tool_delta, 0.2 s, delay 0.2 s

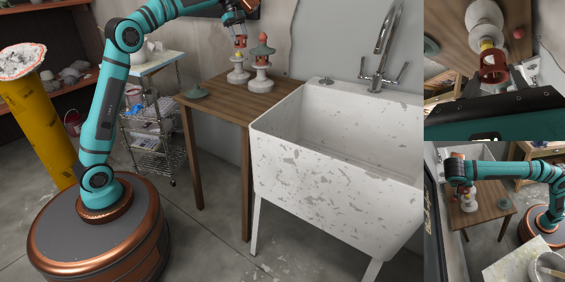R 120 273 1262, 28 86 -42, 84 0 55, 58. Camera 1326, -4 57 82, 100 7 0

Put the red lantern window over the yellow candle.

R507494501500501500492
